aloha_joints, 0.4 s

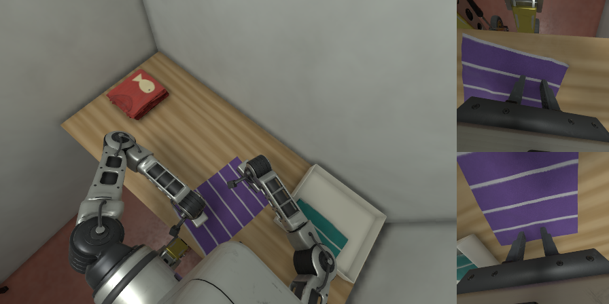R joints 70 0 -82 72 -112 91 -99, 441 63 859, 0 0 -100, 18 98 0, 31. L joints 52 48 -87 140 -119 94 -100, 213 148 834, -11 2 -99, 17 99 0, 30. Torso joints 417. Base. Camera 224 61 1653, 31 16 -94, 63 -77 8
[0.904, 0.845, -1.513, 2.437, -2.085, 1.637, -1.744, 0.28, 1.213, -0.001, -1.430, 1.265, -1.951, 1.597, -1.723, 0.28, 0.417, 0.000, 0.000, 0.000]

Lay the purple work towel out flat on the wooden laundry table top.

[0.904, 0.713, -1.528, 2.414, -2.141, 1.682, -1.652, 0.28, 1.213, -0.001, -1.430, 1.265, -1.951, 1.596, -1.723, 0.28, 0.417, 0.000, 0.000, 0.000]
